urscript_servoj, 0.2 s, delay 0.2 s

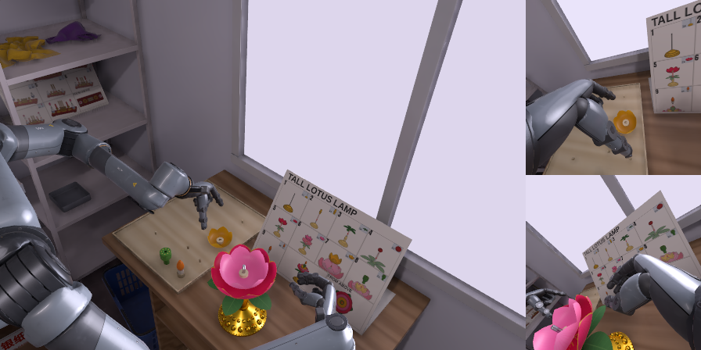R joints 20 36 11 65 108 -76 -2, 603 -317 186, -10 96 -24, 99 10 0, 12, tips 17 32 123, 25 61 124, 6 61 124, -13 40 67. L joints 54 41 -73 111 25 -88 122, 576 34 180, 14 -24 -96, -82 -57 3, 63, tips 17 8 123, 28 -100 125, 6 -44 75, -13 -40 66. Torso joints 761. Base. Camera 66 -761 1034, 53 60 -60, 77 -64 5
servoj([0.3459, 0.6336, 0.1842, 1.1356, 1.8837, -1.3259, -0.0321]) # right
rq_move(223) # right
set_thumb([0.017, 0.032, 0.123]) # right
set_index([0.025, 0.061, 0.124]) # right
set_middle([0.006, 0.061, 0.124]) # right
set_ring([-0.013, 0.040, 0.067]) # right
servoj([0.9440, 0.7216, -1.2711, 1.9341, 0.4286, -1.5319, 2.1265]) # left
rq_move(86) # left
set_thumb([0.017, 0.008, 0.123]) # left
set_index([0.028, -0.100, 0.125]) # left
set_middle([0.006, -0.044, 0.075]) # left
set_ring([-0.013, -0.040, 0.066]) # left
set_torso([0.761])
set_base([0.000, 0.000, 0.0000])

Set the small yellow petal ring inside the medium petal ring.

servoj([0.3466, 0.6341, 0.1848, 1.1334, 1.8843, -1.3270, -0.0330]) # right
set_index([0.024, 0.061, 0.125]) # right
set_middle([0.006, 0.061, 0.125]) # right
set_ring([-0.013, 0.040, 0.066]) # right
servoj([0.8435, 0.7264, -1.2805, 1.8080, 0.3326, -1.4608, 2.2378]) # left
rq_move(87) # left
set_thumb([0.017, 0.007, 0.124]) # left
set_index([0.029, -0.100, 0.126]) # left
set_middle([0.006, -0.044, 0.074]) # left
set_base([0.000, 0.000, -0.0001])
